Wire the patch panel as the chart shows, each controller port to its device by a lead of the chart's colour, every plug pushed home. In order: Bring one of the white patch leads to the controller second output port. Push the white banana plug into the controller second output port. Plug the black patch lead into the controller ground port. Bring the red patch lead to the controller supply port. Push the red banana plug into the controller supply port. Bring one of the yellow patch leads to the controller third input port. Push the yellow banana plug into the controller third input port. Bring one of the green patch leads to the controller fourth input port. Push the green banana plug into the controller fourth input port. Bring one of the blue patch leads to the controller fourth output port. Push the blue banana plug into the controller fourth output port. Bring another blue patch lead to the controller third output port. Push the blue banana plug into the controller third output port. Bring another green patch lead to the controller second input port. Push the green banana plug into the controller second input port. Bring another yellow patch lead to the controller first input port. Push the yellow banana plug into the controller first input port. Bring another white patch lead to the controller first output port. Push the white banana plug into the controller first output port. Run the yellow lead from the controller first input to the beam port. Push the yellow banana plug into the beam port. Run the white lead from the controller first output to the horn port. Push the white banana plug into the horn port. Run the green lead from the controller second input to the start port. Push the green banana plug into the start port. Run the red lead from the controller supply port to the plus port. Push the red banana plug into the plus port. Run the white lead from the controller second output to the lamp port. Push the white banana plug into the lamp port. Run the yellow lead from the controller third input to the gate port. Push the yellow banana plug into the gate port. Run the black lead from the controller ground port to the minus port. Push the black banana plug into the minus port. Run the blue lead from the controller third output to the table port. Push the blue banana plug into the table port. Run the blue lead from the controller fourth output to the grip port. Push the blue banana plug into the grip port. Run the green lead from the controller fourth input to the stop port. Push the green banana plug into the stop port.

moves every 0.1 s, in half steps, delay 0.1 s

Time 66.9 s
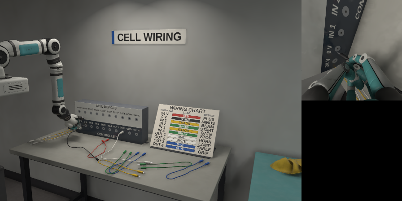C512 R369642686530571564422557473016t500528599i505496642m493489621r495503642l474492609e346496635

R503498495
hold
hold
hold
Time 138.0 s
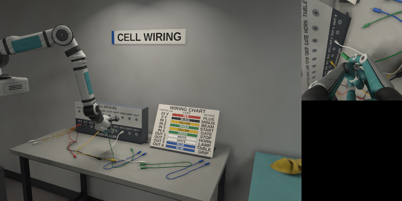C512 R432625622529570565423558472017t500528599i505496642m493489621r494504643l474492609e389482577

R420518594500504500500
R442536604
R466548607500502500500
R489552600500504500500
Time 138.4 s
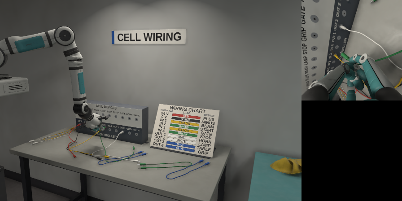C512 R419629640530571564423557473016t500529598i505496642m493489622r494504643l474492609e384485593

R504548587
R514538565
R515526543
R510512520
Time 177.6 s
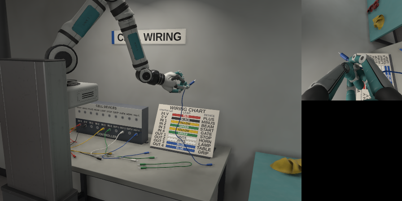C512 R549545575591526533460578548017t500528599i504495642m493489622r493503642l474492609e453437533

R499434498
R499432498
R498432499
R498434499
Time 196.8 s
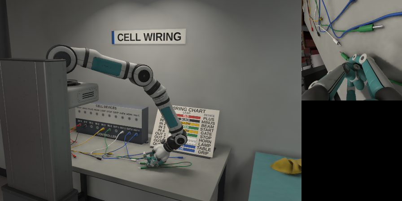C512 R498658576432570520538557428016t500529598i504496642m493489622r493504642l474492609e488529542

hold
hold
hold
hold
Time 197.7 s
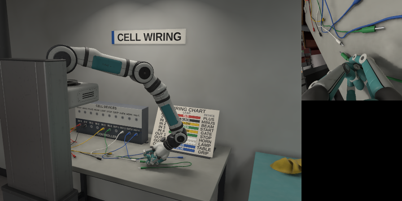C512 R498654576432571520538557428016t500529598i504496642m493489622r493504642l474492609e489524542

R484398530502528506500
R479390540504538505500
R477386547504544507500
R475386547505548509500
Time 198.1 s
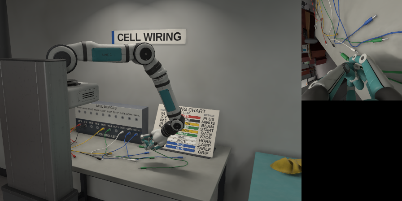C512 R495630585437568538517560422016t500528598i504496642m493489622r494504642l474492609e489494542

R473388548507550508500
R472388546509554508500
R472388546509556508500
R472388546508554506500
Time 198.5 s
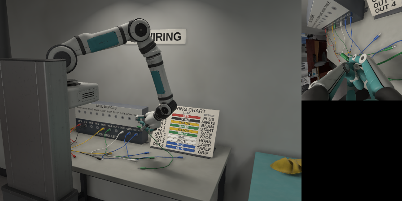C512 R490609595451563560488563423016t500528598i504496642m493489622r494504642l474492609e483476541

R473388548510554505500
R473388548512554505500
R471388549511552503500
R471388549509550501500
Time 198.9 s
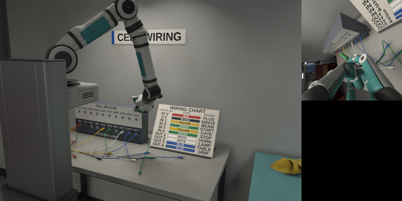C512 R486584606477557579456566439016t500529598i504496642m493489622r494504642l474492609e468453540

R474386544509546501500
R478384538508540500500
R487390525508532500500
R491400513506524500500
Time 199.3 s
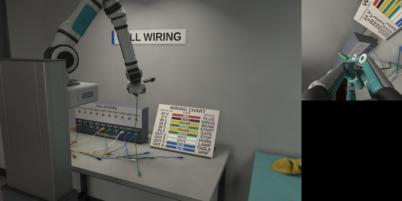C512 R481560616506552585439569461016t500528599i504496642m493489621r494504642l474492609e444434537

R497420503
R499438498502504499500
R504440499
R502434499
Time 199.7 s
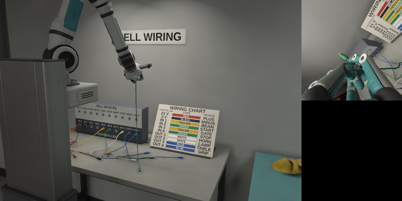C512 R480542618516550585435570471016t500529598i504496642m493489622r494504642l474492609e428426527

R501432498
R499434498
R499434498
R501434498
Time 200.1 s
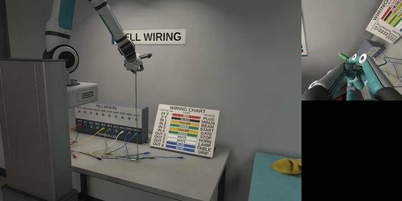C512 R480526618516550585435570471016t500528599i504496642m493489621r494504642l474492609e415422516

R501434498
R501432498
R500426500
R502428499
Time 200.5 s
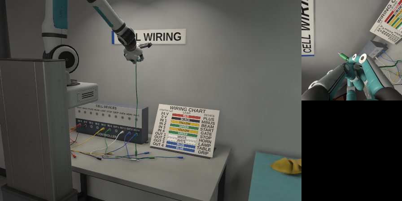C512 R480513618516550585435570471016t500529598i504496642m493489622r494504642l474492609e409422510

R501454498
R501484498
hold
hold
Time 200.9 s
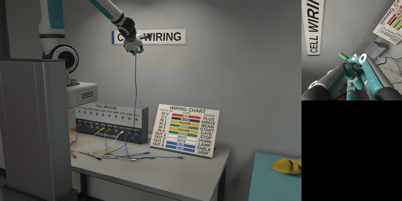C512 R480503618516550585435570471016t500528598i504496642m493489622r494504642l474492609e404422506

hold
hold
hold
R503500497
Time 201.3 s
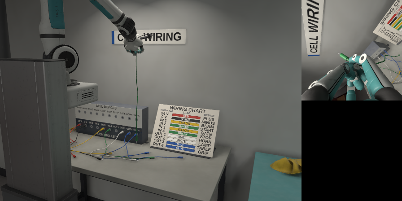C512 R480503618515550585435570471016t500529598i504496642m493489622r494504642l474492609e404422506

hold
hold
hold
hold
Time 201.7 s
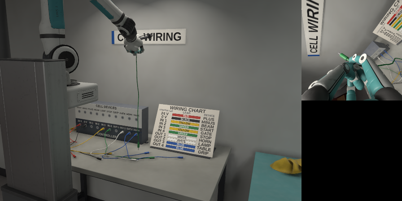C512 R480504618515550585435570471016t500528598i504496642m493489622r494504642l474492609e404422506

hold
hold
hold
hold
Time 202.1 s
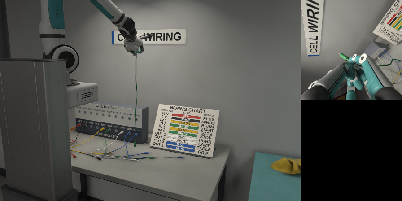C512 R480504618515550585435570471016t500528598i504496642m493489622r494504642l474492609e404422506

hold
hold
hold
hold
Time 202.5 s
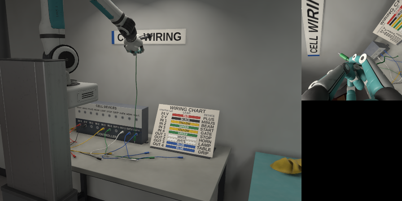C512 R480503618515550585435570471016t500529598i504496642m493489622r494504642l474492609e404422506

hold
hold
hold
hold
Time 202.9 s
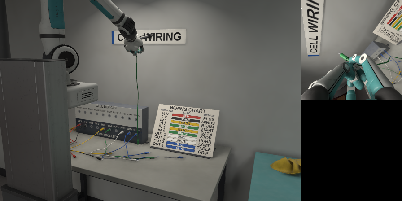C512 R480504618515550585435570471016t500528598i504496642m493489622r494504642l474492609e404422506

hold
hold
hold
hold
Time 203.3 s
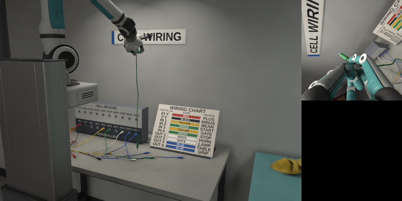C512 R480504618515550585435570471016t500529598i504496642m493489622r494504642l474492609e404422506

hold
hold
hold
hold
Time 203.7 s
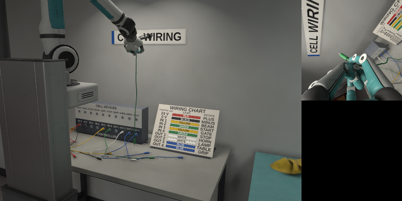C512 R480504618515550585435570471016t500528599i504496642m493489622r494504642l474492609e404422506

hold
hold
hold
hold
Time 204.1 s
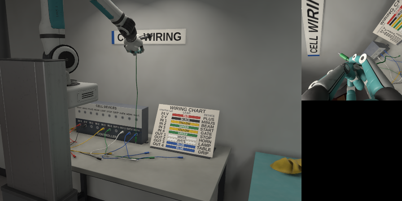C512 R480504618515550585435570471016t500529598i504496642m493489622r494504642l474492609e404422506

R501498498
R503498497
B500501500
R505500496 B500503500
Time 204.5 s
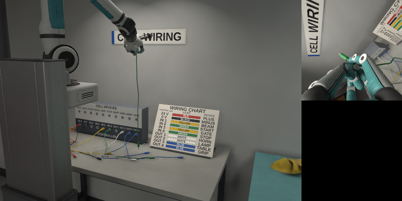C512 R481503618515550585435570471016t500528598i504496642m493489622r494504642l474492609e404422506

R505500496 B500503500
R505498496 B500503500
R506498494 B500504500
R508498493 B500505500
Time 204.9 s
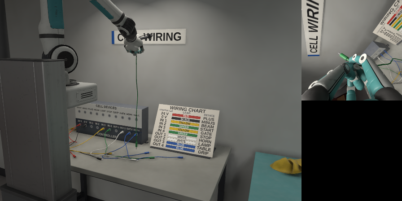C512 R481504618515550585435570471016t500529598i504496642m493489622r494504642l474492609e404422507

R508498493 B500505500
R511498495 B500505500
R511500495 B500506500
R512500492 B500506500
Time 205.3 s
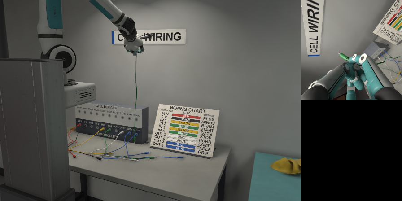C512 R480503618515550585435570471016t500528598i504496642m493489622r494504642l474492609e402422509

R512500492 B500507500
R514500491 B500508500
R514498491 B500508500
R514498491 B500508500
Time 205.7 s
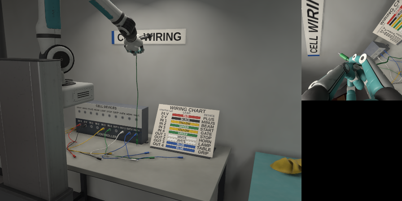C512 R480504618515550585435570471016t500528598i504496642m493489622r494504642l474492609e401422511

R518498490 B500509500
R518498490 B500510500
R518500490 B500510500
R517500488 B500511500
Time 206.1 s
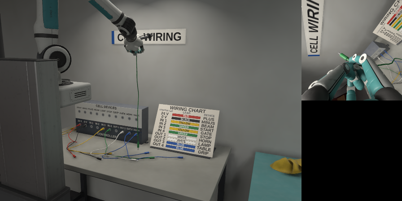C512 R480503618515550585435570471016t500529598i504496642m493489622r494504642l474492609e398422514

R519498488 B500511500
R520498490 B500512500
R522498489 B500512500
R522500489 B500512500
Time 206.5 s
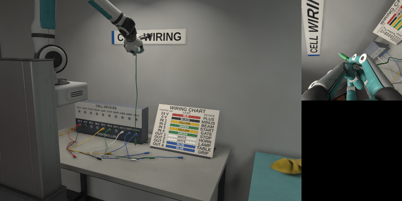C512 R480503618515550585435570471016t500528598i504496642m493489622r494504642l474492609e395422518

R523500487 B500513500
R525498486 B500514500
R523498487 B500514500
R523498487 B500514501
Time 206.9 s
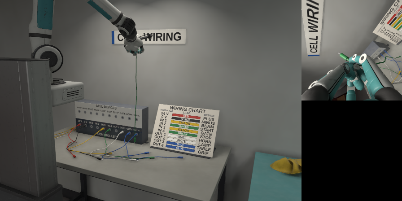C512 R480503618515550585435570471016t500529598i504496642m493489622r494504642l474492609e394422521

R525498486 B500514500
R525498486 B500514500
R527500485 B500515500
R527500485 B500516500
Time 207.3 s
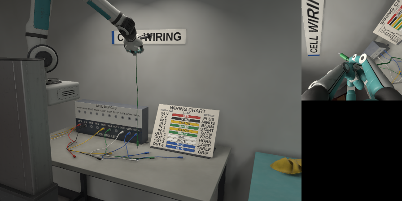C512 R480503618515550585435570471016t500528599i504496642m493489622r494504642l474492609e391422525

R527498485 B500516500
R525498486 B500516500
R527498485 B500516500
R529498485 B500516500
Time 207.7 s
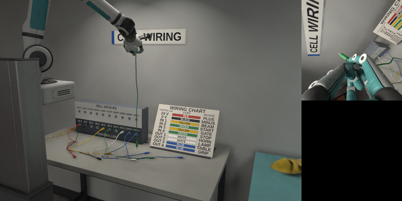C512 R480503618515550585435570471016t500529598i504496642m493489622r494504642l474492609e389422529

R529500485 B500516500
R531500484 B500517500
R528498483 B500517500
R526498484 B500517501
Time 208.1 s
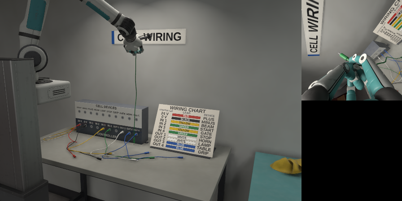C512 R480504618515550585435570471016t500528598i504496642m493489622r494504642l474492609e387423533

R529498485 B500517501
R531498484 B500518500
R530498482 B501518500
R528498483 B501517500
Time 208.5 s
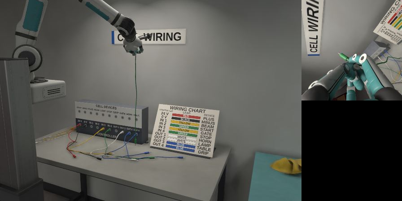C512 R479504618515550585435570471016t500529598i504496642m493489622r494504642l474492609e385424537

R529500485 B500517500
R531498484 B500518500
R530498482 B500518500
R529498485 B500518500
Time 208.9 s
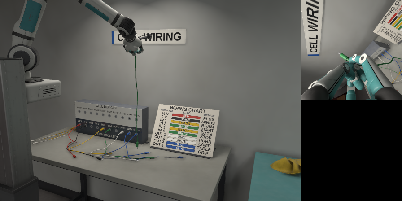C512 R479504618515550585435570471016t500528598i504496642m493489622r494504642l474492609e383426541

R529498485 B500518500
R528498483 B500517500
R528498483 B500517500
R530498482 B500518500
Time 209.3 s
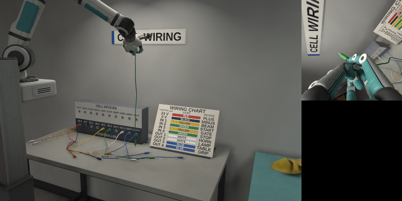C512 R479504619515550585435570471016t500528598i504496642m493489622r494504642l474492609e381427544

R529498485 B500518500
R527498485 B500517500
R529498485 B500517500
R528498483 B500517500
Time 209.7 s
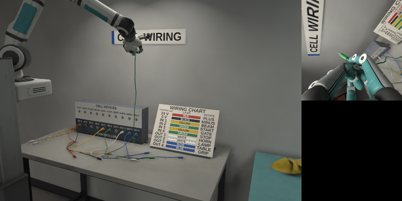C512 R479503619515550585435570471016t500529598i504496642m493489622r494504642l474492609e379429547

R526498484 B500517500
R527498485 B500517500
R527498485 B500516500
R525498486 B500516500
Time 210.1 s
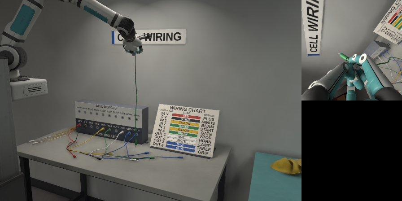C512 R479504619515550585435570471016t500528598i504496642m493489622r494504642l474492609e377432550

R525498486 B500516501
R524498484 B500516501
R523496485 B500515500
R523498487 B500515500
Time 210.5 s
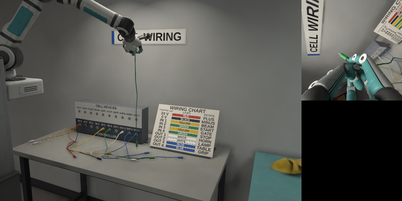C512 R478504619515550585435570470016t500529598i504496642m493489622r494504642l474492609e375435553

R523498487 B500515500
R523498487 B500515500
R521496487 B500514500
R519498488 B500514500
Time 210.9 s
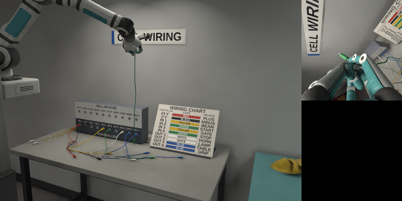C512 R478503619515550585435570471016t500528599i504496642m493489622r494504642l474492609e374437555

R521498487 B500513500
R519498488 B500513500
R519498488 B500513500
R517496488 B500512500
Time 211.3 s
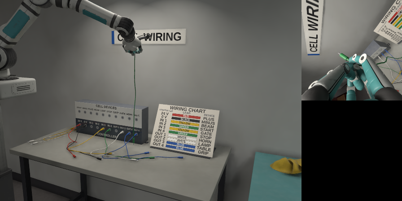C512 R478504619515550585435570470016t500529598i504496642m493489622r494504642l474492609e372440557

R516498491 B500512500
R516498491 B500511500
R515498489 B500511500
R515498489 B500510500
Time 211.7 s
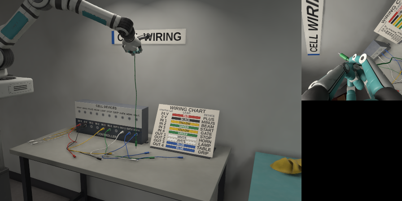C512 R478504619515550585435570470016t500528598i504496642m493489622r494504642l474492609e371442558

R514498490 B500510500
R512496492 B500509500
R510496493 B500509500
R510496493 B500509500
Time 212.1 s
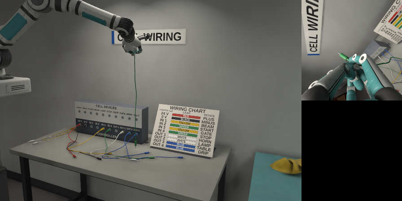C512 R478504619515550585435570470016t500529598i504496642m493489622r494504642l474492609e370445559

R510498493 B500508500
R508496493 B500507500
R508498493 B500507500
R508498493 B500506500
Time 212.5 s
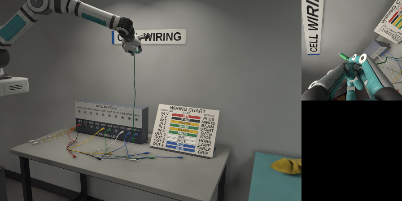C512 R478504619515550585435570470016t500528598i504496642m493489622r494504642l474492609e369448560

R505498494 B500505500
R505496494 B500505500
R505496494 B500505500
R501496496 B500504500
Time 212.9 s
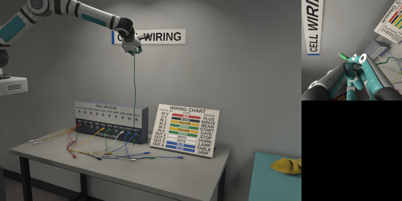C512 R478504619515550585435570471016t500528598i504496642m493489622r494504642l474492609e369449561

R501498496 B500503500
R503498495 B500503500
hold
R498496499 B500502500
